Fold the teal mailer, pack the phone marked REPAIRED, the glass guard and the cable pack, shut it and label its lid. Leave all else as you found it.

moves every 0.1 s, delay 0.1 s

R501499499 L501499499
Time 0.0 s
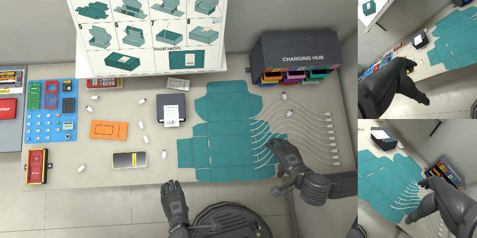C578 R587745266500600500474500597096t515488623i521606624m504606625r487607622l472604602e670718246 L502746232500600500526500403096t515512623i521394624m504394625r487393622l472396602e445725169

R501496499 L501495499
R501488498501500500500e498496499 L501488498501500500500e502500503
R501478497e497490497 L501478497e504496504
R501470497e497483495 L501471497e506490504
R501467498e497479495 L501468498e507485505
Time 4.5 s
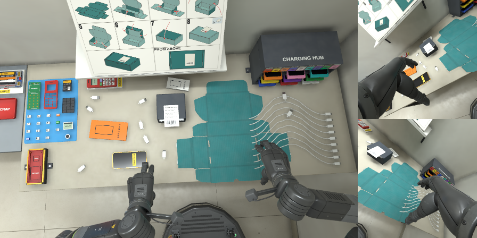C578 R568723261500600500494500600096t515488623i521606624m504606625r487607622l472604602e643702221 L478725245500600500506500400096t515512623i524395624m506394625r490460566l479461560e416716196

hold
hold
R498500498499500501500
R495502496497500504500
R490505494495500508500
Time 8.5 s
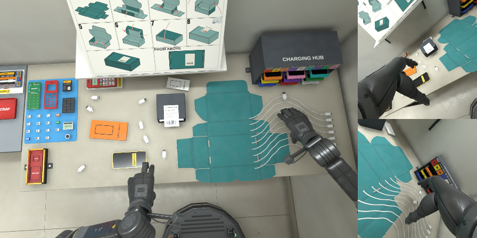C578 R608758296512599509462497593096t515488623i521606624m504606625r487607622l472604602e658716207 L478725245500600500506500400096t515512623i524395624m506394625r490460566l479461560e416716196

R513499478485511505500e503492497
R510499482487508504500e503493497
R507499485490506503500
R504498490494504502500
R502499494
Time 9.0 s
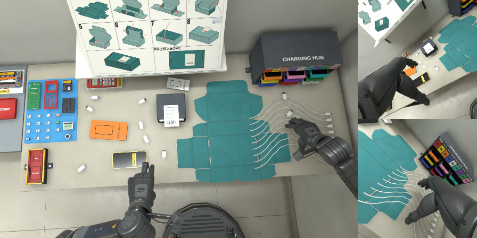C578 R613759286504599485476516596096t515488623i521606624m504606625r487607622l472604602e660712205 L478725245500600500506500400096t515512623i524395624m506394625r490460566l479461560e416716196

R500498497499501500500
hold
hold
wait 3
R499498498
R499497498
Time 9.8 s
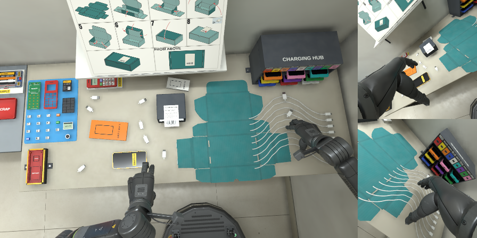C578 R613759286504598483478517596096t515488623i521606624m504606625r487607622l472604602e660712205 L478724245500600500506500400096t515512623i524395624m506394625r490460566l479461560e416716196

hold
R500498499
hold
hold
R500512503 L505509507499501500500e501497501
R500526507 L511520516498502500500e504500505
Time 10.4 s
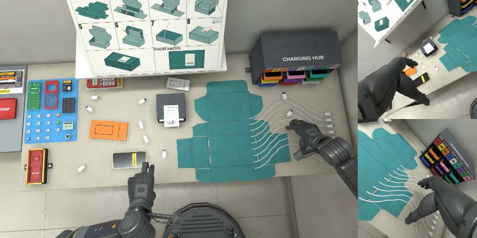C578 R613758285504599483478517596096t515488623i521606624m504606625r487607622l472604602e660712205 L479725245500600500506500400096t515512623i524395624m506394625r490460566l479461560e416716196

R499536509 L517530525497503500500e509507511
R499534509 L519533528497504500500
R499521506 L521536530497504500500
R500509502 L521538530496504500500
L522539531496504500500
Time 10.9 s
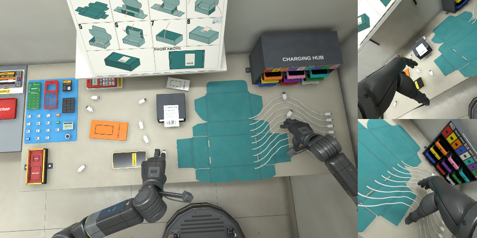C578 R613772289504598483477518596096t515488623i521606624m504606625r487607622l472604602e658717207 L487740257500600494500494400096t515512623i524395624m506394625r490460566l479461560e421720202

L522540532497504500500
L523540532497505500500
L522539532497504500500
L521537531497504500500
L520535529497504500500
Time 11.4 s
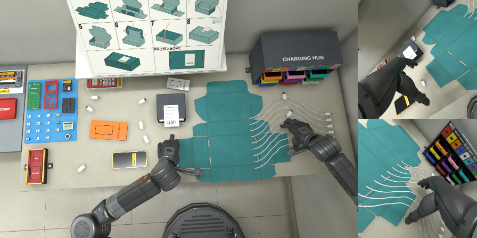C578 R613772289504598483478517596096t515488623i521606624m504606625r487607622l472604602e658717207 L499761274499599486493486401096t515512623i524395624m506394625r490460566l479461560e435730212

L518532526497504500500
L515527523498503500500
L509517514
hold
hold
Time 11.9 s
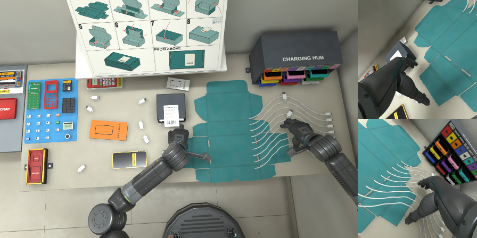C578 R613772290504598483478517596096t515488623i521606624m504606625r487607622l472604602e658717207 L505772283498598483488482402096t515512623i524395624m506394625r490460566l479461560e443734217

hold
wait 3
L499498499
hold
hold
R500507497 L499507497
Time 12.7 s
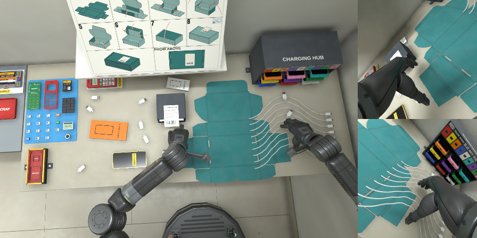C578 R613772289504598483478517596096t515488623i521606624m504606625r487607622l472604602e658717207 L505772283498599483488483402096t515512623i524395624m506394625r490460566l479461560e443734217

R500517494 L500517495
R501524492 L501525493
R501523493 L501524493
R501518495 L500519495
R500512498 L500512497
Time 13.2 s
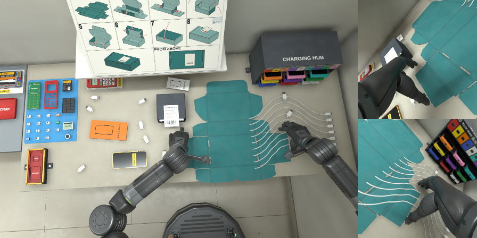C578 R613780287504598483478517596096t515488623i521606624m504606625r487607622l472604602e658719206 L505779281498599483488483402096t515512623i524395624m506394625r490460566l479461560e443738215

R499509499 L499508499
R499507499 L499507499
R499504499 L499505500
hold
hold
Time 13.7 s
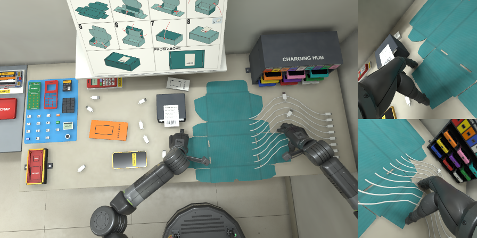C578 R614784287504599484478516596096t515488623i521606624m504606625r487607622l472604602e658721205 L505784281498599484488483402096t515512623i524395624m506394625r490460566l479461560e443740214

hold
R500502496 L499500496
R500501494m500502501 L500499494m501498500
R500500492 L500499492
R499499490 L499498492
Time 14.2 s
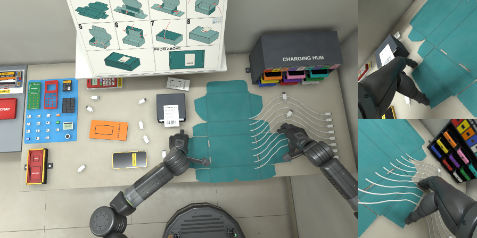C578 R614784287504599485477516596096t515488623i521606624m504608625r487607622l472604602e659721205 L505784280498599484488484402096t515512623i524395624m506393625r490460566l479461560e443740213

R498499487 L497498488
R496500483m501497500 L495498485
R494500479m501497500 L494498479m500501500
R492500475m501496500 L492499476
R491500472 L491499473
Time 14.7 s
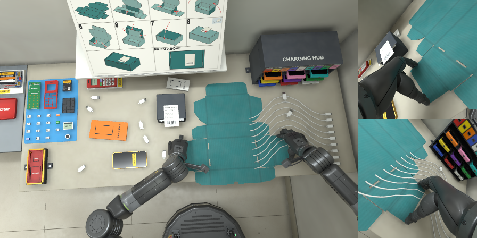C578 R612784280504599484478516596096t515488623i521606624m504608625r487607622l472604602e661721201 L504784274498599484489483402096t515512623i524394624m507393625r490460566l479461560e439741211

R491500470e509495487 L491499471m499501500
R490500471m500497501 L491499471
R491499473 L491500473
R492499476 L492500478m500501501
R494500481 L494500482
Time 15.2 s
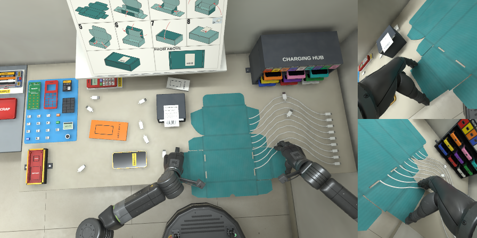C578 R608784267504599484478516596096t515488623i521606624m504606625r487607622l472604602e665719195 L500784261498599484488484402096t515512623i524394624m506393625r490460566l479461560e431742204

R497500489 L497500489
R498499496 L498499495
R499492502 L499492503m500502500
R499483506 L499484507m500503500
R499474507m500499500 L499474506m500501500e501486509
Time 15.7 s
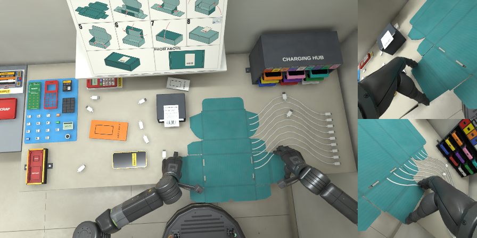C578 R607783264504599483478517596096t515488623i521606624m504605626r487607622l472604602e667719193 L499782258498599483489483402096t515512623i524394624m506394626r490460566l479461560e429742202

R499469503m500501500 L500470502
R499468500m500502500 L499467500m500499500
R499468499 L500469499
R499479499 L499479499
hold
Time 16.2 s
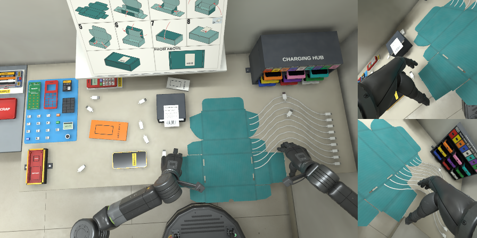C578 R607769266504599483478517596096t515488623i521606624m504606626r487607622l472604602e667716194 L499769259498599483488483402096t515512623i524394624m506394625r490460566l479461560e429736205

R500498499 L499498499
hold
hold
Rt514488495m500488501r500492501l500492504
Rt513481491i501489503m499486501r499486503l497488506
Rt513482491i502486504m498486501r497486503l496488506
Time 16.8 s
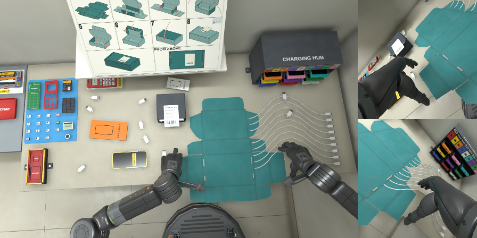C578 R607768266504598483478517596096t522482621i521606624m504600626r487603622l472600604e667715194 L499768259498599483488483402096t515512623i524394624m506394625r490460566l479461560e429735206

Rt511489493i504486504m499486500r496486501l497488504
Rt512496495i503486502m500486499r498486501l498487504
Rt513497495i501486501m501486498r500486500l498487503
Rt511497496i499486501m501487498r501486499l499487502
Rt506499499i498486500m501487497r501487498l500487501
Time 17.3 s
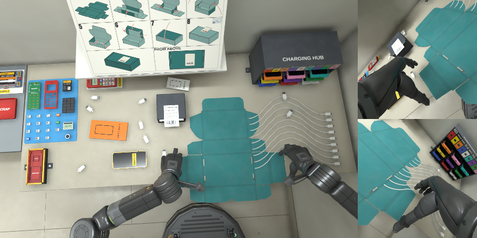C578 R607768266504598483478517596096t541468611i524582629m503578626r484580625l467580612e667715194 L499768259498599483488483402096t515512623i524394624m506394625r490460566l479461560e429735206

Rt506499498i498486499m500487496r502487498l502488500
Rt512497493i499486498m500488495r502487497l504489500
Rt513495492i499486498m500488495r502487496l505489499
Rt512498493i499486496m501489494r501488495l505489498
Rt509500495i498487496m501489493r501488495l505489498
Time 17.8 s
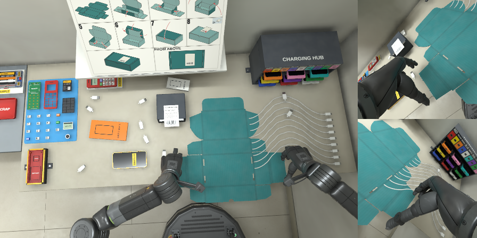C578 R607768266504598483478517596075t558470607i522561627m504559619r487559620l471562612e667715194 L499768259498599483488483402096t515512623i524394624m506394625r490460566l479461560e429735206

R495497506501500500500t510500494i499492497m501489493r502489494l504490497 L507499493502504499500
R488495518504501501500i499493497m500490493r502489494l503493497 L519498483506511496500
R481492531506501501500m500491492r502489493e486500524 L532499473511518494500
R477491538508501501500t505501498i500497498m500491492r501490492l501497498e482499529 L540501468514522492500
R474491543509501501500t506501497i500498498m499492492r501492493l502497498 L547505466515525491500
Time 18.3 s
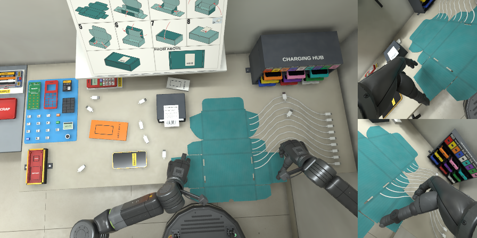C578 R603767274503599488478512597060t569470601i521547622m505543608r489542611l476549607e664716199 L507768253501600493473493404096t515512623i524394624m506394625r490460566l479461560e429737204

R472492546510502502500t507501496i500498498m501494494r501495494l502497498 L551508467515527490500
R471493549511502502500t509501494i500497498r500497495l502497498 L552511471515527490500e507522493
R470495551511502502500t509502494i500497498r500498496l501498498 L551515475515526490500e510522493
R469497552511502502500t510502493i500497498r500498496l501498498 L548517480515524491500
R468499553511502502500t510502491i500498497r500499496l501498498 L544517484514523492500
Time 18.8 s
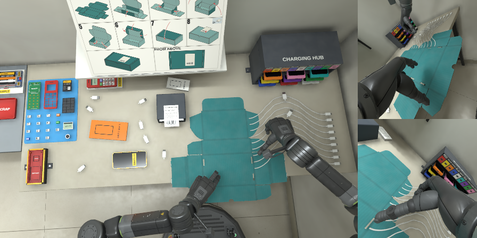C578 R589764298500600504481496598051t582473594i521543619m506536600r490535602l478545604e652717214 L532773241517598514436522426096t515512623i524394624m506394625r490460566l479461560e431746201

R469501553512502502500t509502491r500499496l501498498 L531514489510517494500
R469503553512502501500t508501491i499498498l501498498 L516508494
R470507552512502501500t506501494i499497497l501499498
R471510550511502502500t504501496l502499497e453510522
R474513548511502502500t505502494i500498497l502499497e451510519
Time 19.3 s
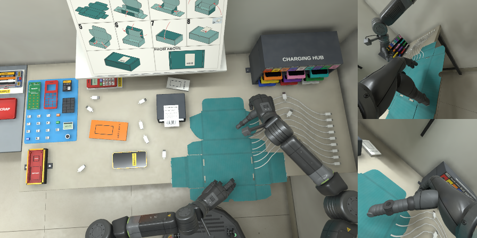C578 R574766324497598521484479596045t595477583i520539615m506536600r490533597l478542601e632722228 L543777237527594521425534443096t515512623i524394624m506394625r490460566l479461560e435753200

R476515545511502502500t507503491i500498497l502498497e449510516
R478518540510502501500l502497497e447513513
R481519535509501501500i500498497l502498497e445513510
R486520526507501501500t503501497i500498497l502498497 L500502499
R493521513t503501497i500499497l502499497 L500506500
